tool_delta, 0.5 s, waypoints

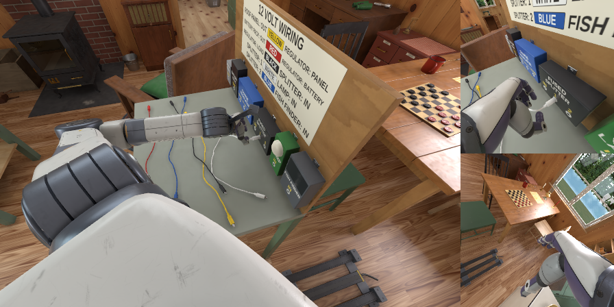R 615 57 -140, 0 100 0, 69 0 72, 96, tips 15 -12 123, 21 106 124, 4 106 125, -13 107 122, -28 104 102. L 60 507 476, 47 88 2, 4 0 -100, 16, tips 17 -25 106, 17 -69 108, 6 -43 74, -10 -40 66, -22 -39 59. Base. Head 44 52. Camera 616, 0 79 61, 100 0 0

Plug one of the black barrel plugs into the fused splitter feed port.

R500500500 L435564491466504563501t500500500i500500500m500500500r500500500l500500500 B500500500
